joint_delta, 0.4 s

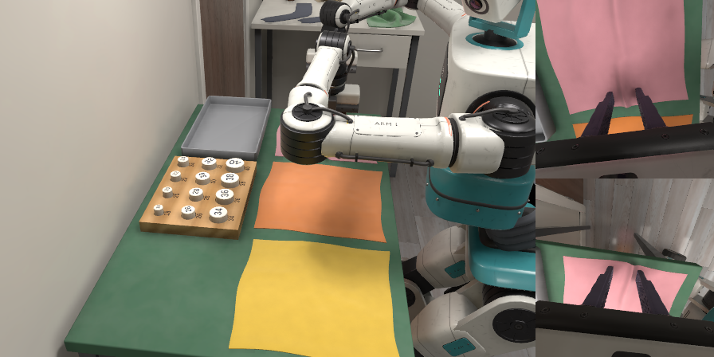R joints 109 55 -105 114 -77 83 -43, 412 -224 864, -1 7 -100, -98 -18 0, 45. L joints 89 14 -81 104 -90 95 11, 375 -20 864, 1 -7 -100, -98 -18 0, 43. Torso joints 254. Base. Camera 200 1015 1468, 25 -80 -55, -95 -30 0

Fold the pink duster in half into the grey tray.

R497501499498498497496484 L497501497500496497498485 B500500500
